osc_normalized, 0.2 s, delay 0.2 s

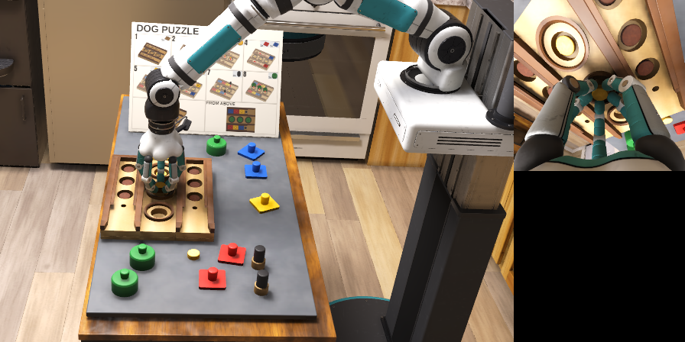R 696 101 68, 0 0 -100, 0 100 0, 26, tips 0 -19 147, 19 -6 147, 13 18 146, -13 18 147, -19 -6 146. Base. Camera 664 1519 1033, -11 -83 -54, -99 8 9

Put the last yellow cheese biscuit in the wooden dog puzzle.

[-0.029, 0.084, 0.065, -0.001, 0.002, -0.042, 0.52, 0.000, 0.000, 0.000, 0.000, 0.000, 0.000, -0.003, -0.008, 0.000, 0.006, -0.008, 0.001, 0.007, 0.004, 0.000, 0.000, 0.000, 0.000]
